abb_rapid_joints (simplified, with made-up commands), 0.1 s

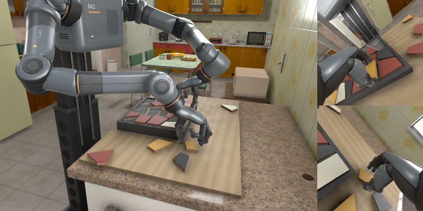R joints 27 41 -43 96 41 -51 12, 611 -140 44, 2 1 -100, 83 55 2, 45, tips 17 16 123, 26 78 125, 6 78 124, -13 40 67. L joints 65 35 -72 77 113 -97 -113, 482 79 76, -9 -1 -100, 97 25 -9, 52, tips 17 -12 123, 27 -80 125, 6 -79 124, -13 -42 57. Torso joints 881. Base. Camera 846 -752 414, -47 80 -36, 86 51 2
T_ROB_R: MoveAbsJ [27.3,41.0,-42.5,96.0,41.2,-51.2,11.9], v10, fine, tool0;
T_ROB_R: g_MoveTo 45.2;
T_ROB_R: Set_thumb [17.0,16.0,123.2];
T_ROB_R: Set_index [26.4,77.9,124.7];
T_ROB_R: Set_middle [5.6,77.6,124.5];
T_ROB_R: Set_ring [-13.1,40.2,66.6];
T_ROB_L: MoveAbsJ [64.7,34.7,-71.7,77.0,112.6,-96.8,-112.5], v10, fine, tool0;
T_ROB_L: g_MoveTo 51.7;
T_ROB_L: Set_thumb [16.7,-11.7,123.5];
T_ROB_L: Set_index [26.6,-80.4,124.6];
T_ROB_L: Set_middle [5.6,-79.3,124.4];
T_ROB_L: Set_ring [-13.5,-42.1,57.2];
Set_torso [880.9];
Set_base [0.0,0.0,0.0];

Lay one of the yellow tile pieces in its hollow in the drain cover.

T_ROB_R: MoveAbsJ [27.0,40.4,-42.9,94.8,40.7,-50.1,11.5], v80, fine, tool0;
T_ROB_R: g_MoveTo 45.7;
T_ROB_R: Set_thumb [17.1,15.7,123.3];
T_ROB_R: Set_index [26.3,77.8,125.1];
T_ROB_R: Set_middle [5.6,77.8,124.5];
T_ROB_R: Set_ring [-13.2,40.5,66.6];
T_ROB_L: MoveAbsJ [64.4,34.3,-71.8,76.5,112.3,-96.6,-112.9], v30, fine, tool0;
T_ROB_L: g_MoveTo 36.6;
T_ROB_L: Set_thumb [17.9,-26.1,121.6];
T_ROB_L: Set_index [26.2,-73.9,124.3];
T_ROB_L: Set_middle [5.6,-73.2,123.3];
T_ROB_L: Set_ring [-13.3,-41.7,57.4];
